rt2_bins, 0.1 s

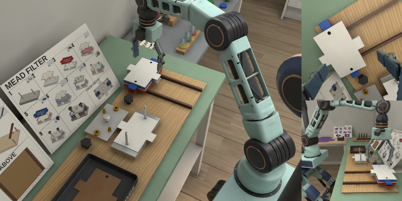R 603 -158 944, -1 0 -100, -100 6 1, 116. Base. Camera -52 665 1824, 42 -54 -73, -79 -62 1

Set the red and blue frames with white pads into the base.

0 136 119 120 128 129 142 41 128 128 128
